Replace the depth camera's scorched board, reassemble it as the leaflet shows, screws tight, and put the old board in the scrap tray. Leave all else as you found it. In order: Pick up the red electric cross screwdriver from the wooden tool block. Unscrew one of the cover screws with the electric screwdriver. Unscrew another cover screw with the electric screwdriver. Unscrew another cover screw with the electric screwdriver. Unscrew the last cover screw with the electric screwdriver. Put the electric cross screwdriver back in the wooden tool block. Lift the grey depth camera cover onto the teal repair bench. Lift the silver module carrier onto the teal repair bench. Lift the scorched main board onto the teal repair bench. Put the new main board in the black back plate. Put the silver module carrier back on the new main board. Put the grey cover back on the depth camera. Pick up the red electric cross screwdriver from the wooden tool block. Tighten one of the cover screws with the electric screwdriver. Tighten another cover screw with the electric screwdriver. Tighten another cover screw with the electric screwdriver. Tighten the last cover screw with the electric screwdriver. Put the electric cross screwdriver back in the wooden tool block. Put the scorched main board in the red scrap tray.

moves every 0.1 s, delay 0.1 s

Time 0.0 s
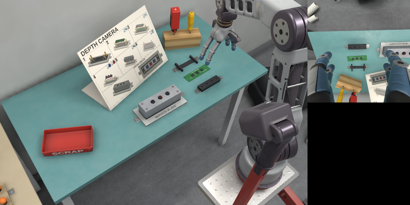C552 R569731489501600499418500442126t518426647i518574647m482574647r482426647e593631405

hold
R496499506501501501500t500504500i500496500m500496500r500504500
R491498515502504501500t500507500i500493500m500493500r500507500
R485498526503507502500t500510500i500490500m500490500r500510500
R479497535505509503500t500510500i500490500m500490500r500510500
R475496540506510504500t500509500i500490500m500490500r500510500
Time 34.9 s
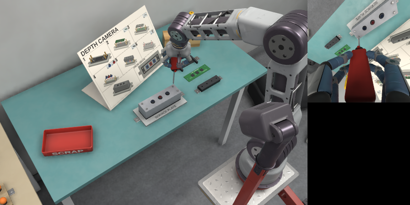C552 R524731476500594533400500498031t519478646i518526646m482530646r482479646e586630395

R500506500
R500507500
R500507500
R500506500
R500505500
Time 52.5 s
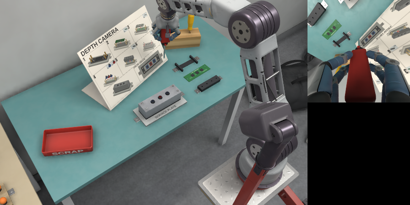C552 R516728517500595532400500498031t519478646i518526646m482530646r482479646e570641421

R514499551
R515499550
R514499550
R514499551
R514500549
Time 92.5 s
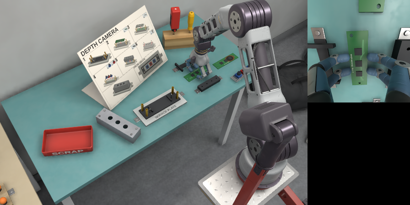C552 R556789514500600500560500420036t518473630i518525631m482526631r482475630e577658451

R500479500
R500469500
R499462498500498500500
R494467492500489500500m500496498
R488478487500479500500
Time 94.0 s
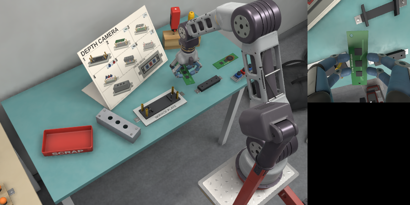C552 R536767492500600500593500537036t518474630i518525631m482526630r482475630e574644429

R482498480500464500500
R482498480500465500500
R482499480500465500500
R482499479500464500500
R482499479500464500500
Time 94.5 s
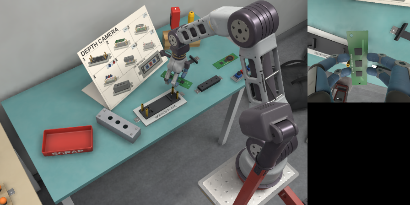C552 R526766481500600500549500587036t518474630i518525631m482526630r482475630e570642423

R481498480500465500500
R481499480500465500500
R482500479500464500500
R482502480500464500500
R482504480500466500500
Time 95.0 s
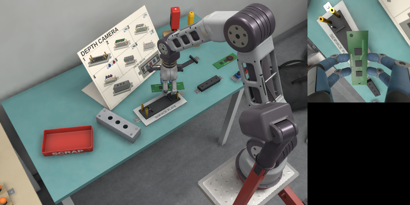C552 R516766470500600500482500598036t518474630i518525631m482526630r482475630e566641418

R484509481500470500500
R487513484500476500500t500501500i500496498r500503499
R492515492500487500500
R496515497
R499514500r500504499
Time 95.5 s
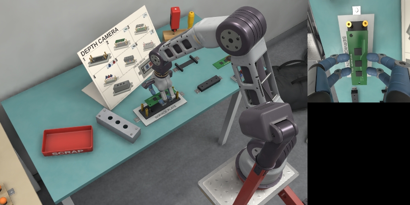C552 R509772462500600500443500582036t518473631i518525630m482525630r482474630e561643416

R500512500
R501507500500500501500
hold
R500500500500500500500
hold
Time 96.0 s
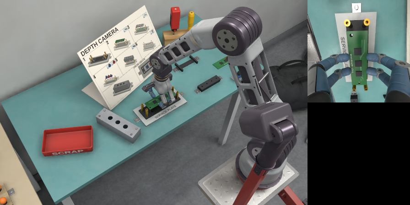C552 R509776462499600500443499582036t518473631i518525630m482525630r482474631e559644418

hold
R500500500
R499502500
R499504500
R500505500
R500506500
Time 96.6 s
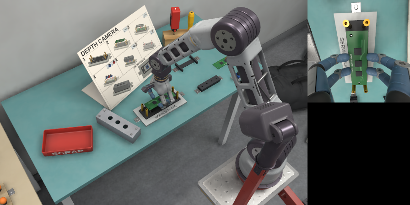C552 R508777462500600500443500582036t518473631i518525630m482525630r482474631e558645419

R500506500
R500504500
hold
hold
hold
R500502500
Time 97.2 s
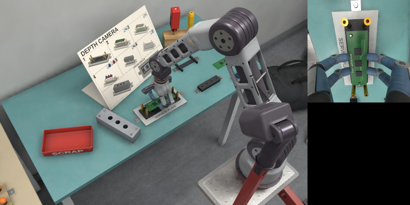C552 R508779462500600500443500582036t518473631i518525630m482525630r482474631e557646420

R500504500
R500505500
R500505500
R500505500
R500505500
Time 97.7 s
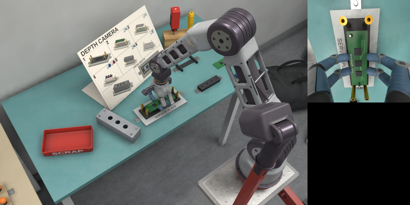C552 R508782462500600500443500582036t518473631i518525630m482525630r482474631e556647420

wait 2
Ri500498499m500498499r500503499
Rt500501500i500499500m500499500r500501500
Rt500499500i500501500m500501500r500499500
hold
Rt500498500i500501500m500501500r500498500
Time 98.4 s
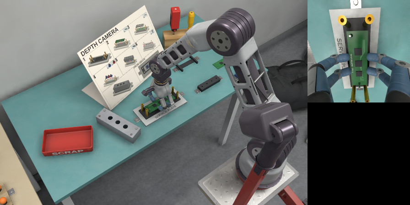C552 R508782462500600500443500582036t518473630i518525630m482525630r482474630e555647421

Rt500498500i500502500m500502500
Rt500496500i500504500m500504500r500496500
Rt500496501i500506501m500507501r500495501
Rm500505501
hold
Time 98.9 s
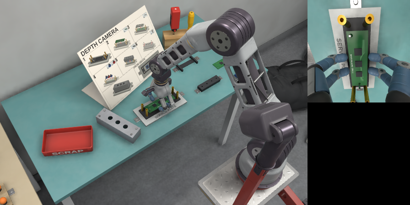C552 R508783462500600500443500582046t518468631i518530630m482531630r482469631e555647421

hold
hold
R500489500
R500476500
R501462501500499500500
R505457503
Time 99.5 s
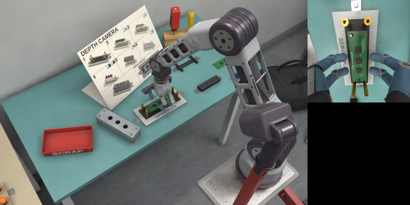C552 R508778462500600500443499582048t518467631i518532631m482532631r482468631e558645419

R521464510i500501500
R536478518
R545489522
R547496523500499499500
R548499524
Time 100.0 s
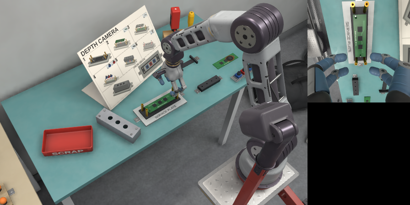C552 R522762469499600500443500582049t518467631i518532631m482532631r482468631e571638414

R548500523
R548500523500499499500
R548500524
R548500524
R548500523501499500500
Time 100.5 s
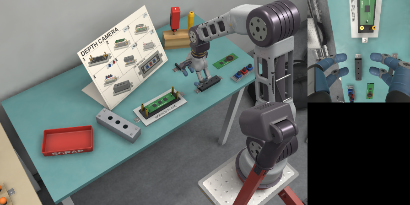C552 R549762481500600499441500581049t518467631i518533631m482532631r482468631e582637417

R548500523
R548500524
R547500524500499499500
R547500524
R548500524
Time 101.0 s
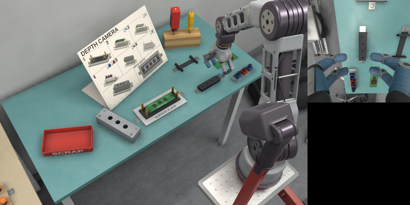C552 R575761494499600500440500580049t518467631i518533631m482532631r482468631e592637423

R548500524501499499500
R548501523
R547503523
R543510522500500499500
R537517519
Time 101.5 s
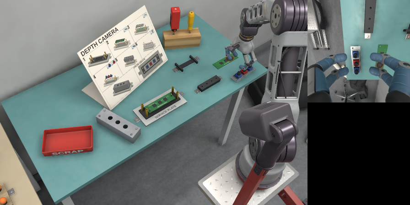C552 R602762507499600500439499579049t518467631i518533631m482532631r482468631e602641431

R523521511
R508520504
R501513501
R500505500
hold
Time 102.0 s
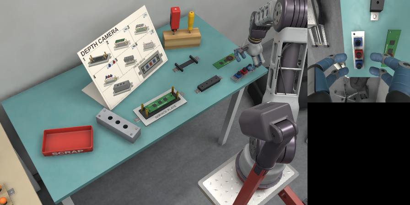C552 R613772512500600500439500579049t518467631i518533631m482532631r482468631e606647440

hold
R500511500
R499523500
R499531500
R500531499
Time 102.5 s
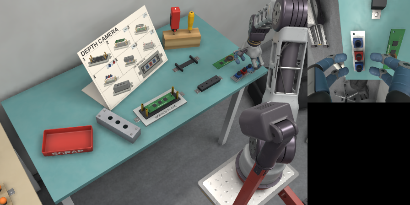C552 R612777512500600500439500579049t518467631i518533631m482532631r482468631e606648443

R500524500
R500515500
R500510500
R500508500
R500505500
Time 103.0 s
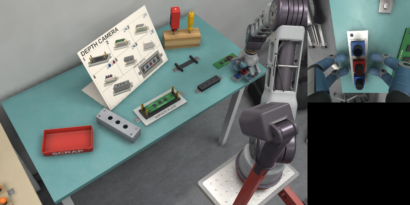C552 R612788512500600500439500579049t518467631i518533631m482532631r482468631e607654449

R500502500
hold
Rt500503500i500496500m500496500r500503500
R500500500500499500500t500505500i500495500m500495500r500505500
hold
Ri500495500m500495500r500505500
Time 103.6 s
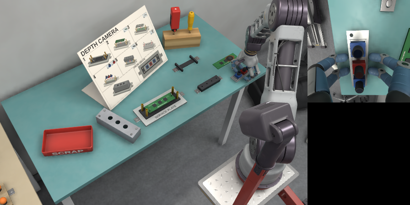C552 R612789512500600500438500579042t518471631i518529631m482529631r482471631e607654450

Rt500505500i500495500m500495500r500506500
Rt500501499i500499499m500499499r500501499
Rt500503498i500496498m500496498r500505498
Rt500505497i500491496m500491496r500509496
Rt500507497i500488495m500488495r500512495
Ri500489496m500489496
Rt500504499i500494499m500494499r500507498
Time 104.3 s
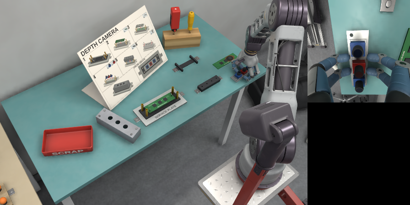C552 R612789512500600500438500579035t518474630i518525630m482525630r482475630e607654450

Rt500502499i500497499m500496499r500503499
hold
Ri500496499
hold
R500499500
R500495500
R500488500
R500482500
R499472499
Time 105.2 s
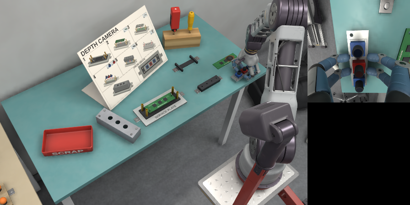C552 R612787512500600500438500579035t518474630i518525630m482525630r482475629e607653448

R497461498
R486461493
R469472485500501500500
R456484479
R452492476
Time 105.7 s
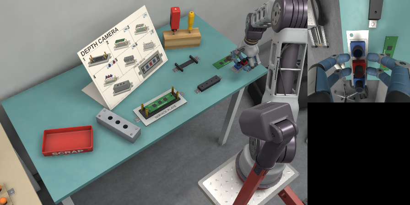C552 R605770508500600500439500579035t518474630i518525630m482525630r482475629e603644436

R451497476
R451498476499501500500
R451498475
R452498476500501501500
R452498476
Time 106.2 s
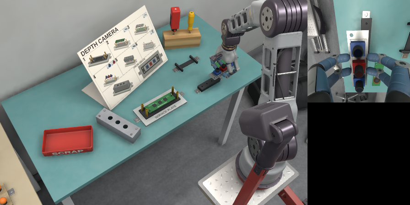C552 R579767495501600500440501580035t518474630i518525630m482525630r482475629e592639427

R451498476
R451498476
R451498476499501501500
R452498476
R452498476
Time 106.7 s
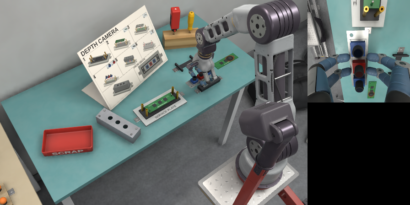C552 R552766482501600500441500581035t518474630i518525630m482525630r482475629e581638420

R451498476500501501500
R451498476
R451499476
R451501476
R456506479
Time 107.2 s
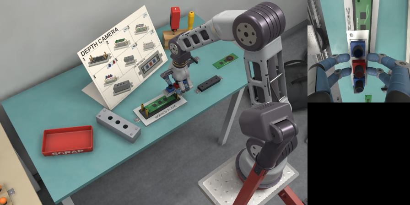C552 R525766469501600501442500581035t518474630i518525630m482525630r482475629e571639416

R466513483499501501500
R478516489
R490516495
R498514499
R500513501500500500500
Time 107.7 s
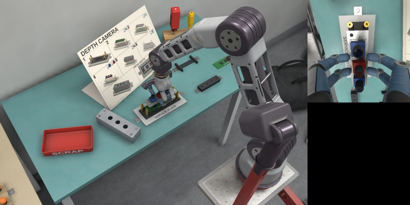C552 R509772462500600500442500582035t518474630i518525630m482525630r482475629e560643417

R501510501
hold
Rt500502500i500496498r500503500
hold
hold
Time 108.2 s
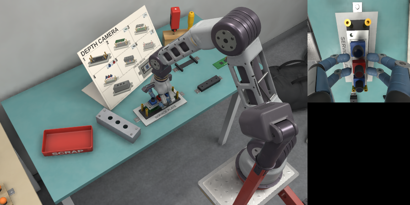C552 R509777462500600500442500582035t518474630i518525630m482525630r482475630e558645418

R500500500
R500502500
R500504500r500504499
R500505500
R500505500
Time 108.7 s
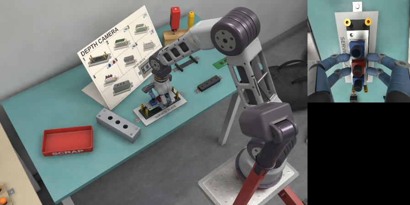C552 R509778462500600500442500582035t518474631i518525630m482525630r482474631e558645419

R500504500
R500503499
hold
hold
R500501500
R500503500
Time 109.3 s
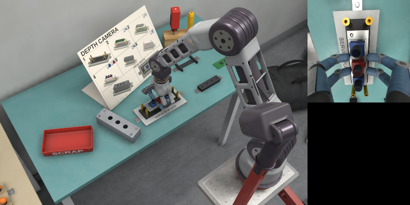C552 R509779462500600500442500582035t518474631i518525630m482525630r482475631e557646420

R500504500
R500503500r500504498
hold
hold
Ri500497499m500497499r500503499
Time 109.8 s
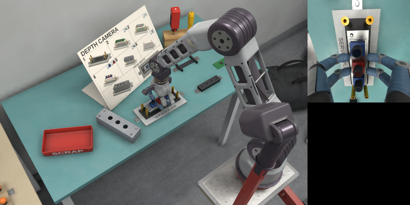C552 R509781462501600500442500582035t518474630i518525630m482525630r482475630e556647420

Rt500501500i500499500m500499500r500501500
Rt500499500i500501500m500501500r500499500
hold
Rt500498500i500501500m500501500r500498500
Rt500498500i500502500m500502500
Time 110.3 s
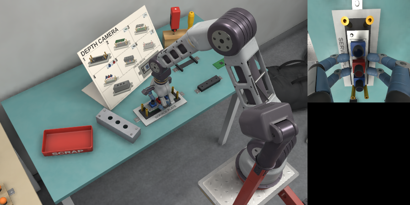C552 R509781462500600500442500582037t518473630i518526630m482526630r482474630e556647420

Rt500496500i500504500m500504500r500496500
Rt500495501i500507501m500507501r500495501
Ri500505501m500505501
R500500500i500503501m500503501r500497501
hold
hold
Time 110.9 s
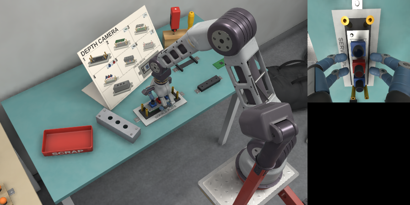C552 R509781462500600500442500582049t518467631i518532631m482532631r482468631e556647420

R500491500
R500482500
R500474500
R500471500
R500474500
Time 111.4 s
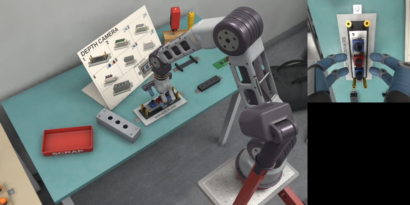C552 R509772462500600500442500582049t518467631i518532631m482532631r482468631e559644417

R500481500
R500490500
hold
hold
hold
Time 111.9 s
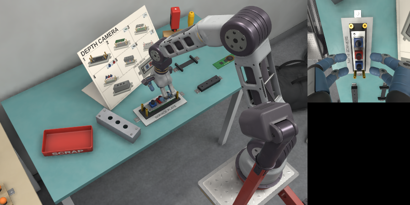C552 R509765462500600500442500582049t518467631i518532631m482532631r482468631e563641414

Ri500500501m500500501
Rt500496505i500505505m500505505r500495505
Rt500485512i500518513m500518513r500482513
Rt500470515i500532515m500532515r500468515
Rt500469510i500534510m500534510r500465510
Rt500477503
Rt500487500i500511500m500511500r500489500
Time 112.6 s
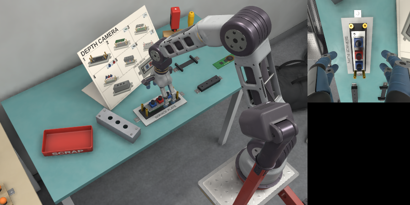C552 R509765462500600500442500582117t518435647i518568647m482568647r482432647e563641414

hold
Ri500501500m500501500
R499499499500501500500t500505500i500498500m500498500r500502500
R492494495500507500500t500509500i500494500m500494500r500506500
R483490490500514500500t500511500i500492500m500492500r500508500
R471491483500522500500t500509500i500490500m500490500r500510500
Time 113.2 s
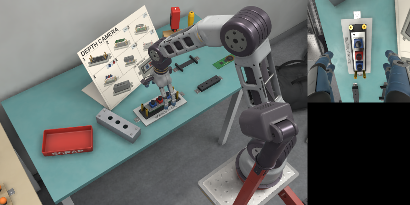C552 R507764461500600500446500584124t518432647i518572647m482572647r482429647e563641413

R461494476500528501500t500507499i500490499m500490499r500510499
R455497473500532501500t500505499i500490499m500489499r500511499
R454499473499534500500t500504500i500490500m500490500r500511500
R454501473499534500500t500505500i500490500m500490500r500511500
R455501472499534501500t500506500i500489500m500494500r500506500
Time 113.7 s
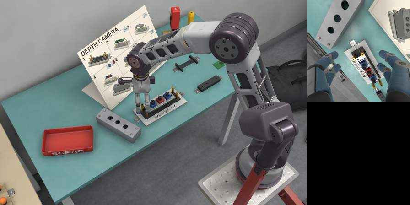C552 R486762449501600500496500600097t518443647i518556646m482555646r482445646e553644409

R456502473500533501500t500507500i500495500m500495500r500505500
R459505475500530501500t500508500i500495500m500495500r500504500
R469509481499523501500t500498500i500496500r500505500
R481511489499516500500t500501500i500489500m500489500r500511500
R491507495500508500500t500499500i500499500m500498500r500501500
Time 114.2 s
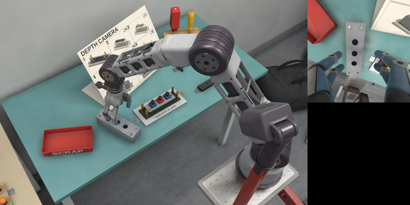C552 R464764436500600500551500586078t518452647i518546647m482547647r482454646e539651405

Rt500505500i500502500
R500499500500500501500
Rm500502500
R500501500
R500509500
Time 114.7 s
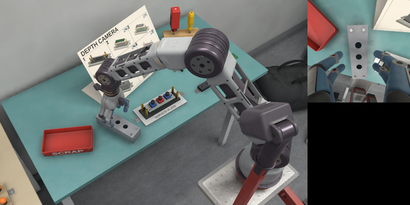C552 R462766434500600500557500582074t518454647i518544647m482544647r482455646e537653405

R500518501
R499525501
R500528500
R500523500
R500516500
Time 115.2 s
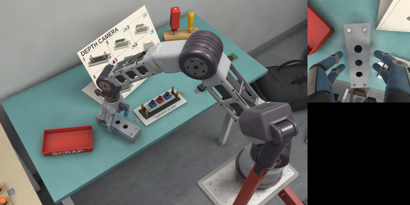C552 R462776434500600500557500582074t518455647i518545647m482544647r482455646e533657407

R500510500
R500508500
R500505500
hold
hold
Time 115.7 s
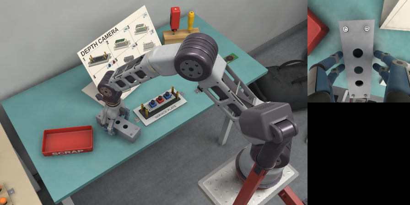C552 R462782434500600500557500582074t518455647i518545647m482544647r482455646e531659408

Rt500501500i500498500m500498500r500502500
Rt500505500i500495500m500495500r500505500
hold
Rt500505500i500495500m500495500r500505500
Rt500505500i500495500m500495500r500505500
Rt500505500i500495500m500495500r500505500
Rt500505500i500495500m500495500r500505500
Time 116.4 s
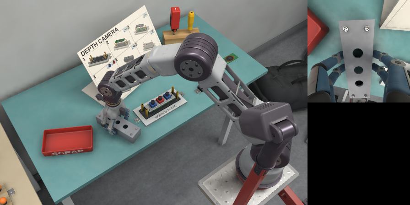C552 R462782434500600500557500582062t518461647i518539647m482539647r482461646e531659408

Rt500505500i500495500m500495500r500505500
Rt500500499i500495500m500499500r500501500
Rt500507499i500490499m500490499r500509499
Rt500520495i500473492m500472492r500527493
Rt500532490i500459483m500457483r500543483
Rt500534488i500455480m500455480r500546480
Rt500533488i500456481
hold
Rr500544481
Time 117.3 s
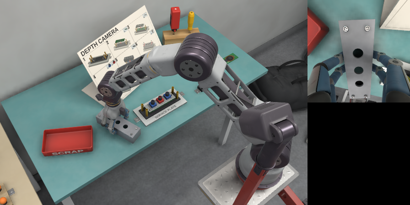C552 R462782434500600500557500582051t518466646i518533646m482534646r482466646e531659408

hold
R500499500
R500496500
R500491500
R500485500
R500479500
R500469500
